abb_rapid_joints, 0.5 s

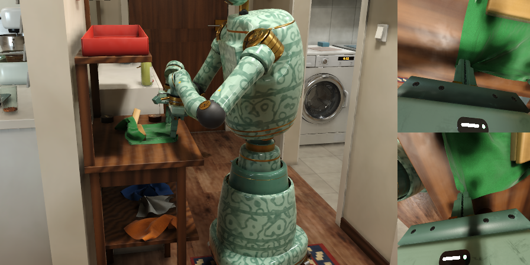R joints 34 19 -47 124 135 163 76, 385 -97 810, 14 2 -99, 99 0 14, 2. L joints 57 30 -72 123 94 -129 127, 389 94 810, 14 0 -99, 1 -100 0, 2. Torso joints 268. Base. Camera 572 1622 1324, -17 -93 -31, -98 18 0
T_ROB_R: MoveAbsJ [34.3,18.6,-47.1,124.3,134.8,163.0,76.0], vmax, fine, tool0;
T_ROB_R: g_MoveTo 1.7;
T_ROB_L: MoveAbsJ [57.3,29.8,-71.7,122.9,93.5,-128.9,127.5], vmax, fine, tool0;
T_ROB_L: g_MoveTo 1.8;
Set_torso [268.4];
Set_base [0.0,0.0,0.0];

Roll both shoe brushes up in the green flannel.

T_ROB_R: MoveAbsJ [35.0,19.6,-49.2,125.0,136.8,164.5,78.1], vmax, fine, tool0;
T_ROB_R: g_MoveTo 0.0;
T_ROB_L: MoveAbsJ [57.0,30.6,-72.4,124.2,95.2,-128.8,128.8], vmax, fine, tool0;
T_ROB_L: g_MoveTo 0.0;
Set_base [0.1,-0.1,0.0];
